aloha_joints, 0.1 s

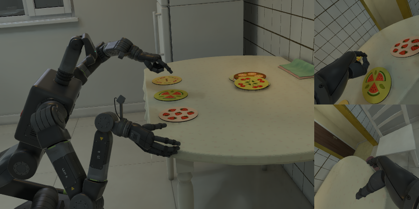R joints 49 26 11 144 8 -98 112, 578 -337 800, 92 32 -24, 27 -93 -23, 96, tips 15 -12 123, 21 106 124, 4 106 125, -13 107 122, -28 104 102. L joints 150 63 -92 126 72 -58 52, 585 166 868, 38 -15 -91, -85 34 -41, 0, tips 32 -78 94, 29 -110 122, 5 -40 64, -10 -37 59, -22 -38 54. Torso joints 20. Camera 503 -1451 1333, 3 94 -35, 100 -6 -8
[2.615, 1.094, -1.614, 2.193, 1.252, -1.020, 0.907, 0.00, 0.032, -0.078, 0.094, 0.029, -0.110, 0.122, 0.005, -0.040, 0.064, -0.010, -0.037, 0.059, -0.022, -0.038, 0.054, 0.856, 0.458, 0.186, 2.515, 0.137, -1.710, 1.957, 1.00, 0.015, -0.012, 0.123, 0.021, 0.106, 0.124, 0.004, 0.106, 0.125, -0.013, 0.107, 0.122, -0.028, 0.104, 0.102, 0.020]

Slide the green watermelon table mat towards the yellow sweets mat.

done
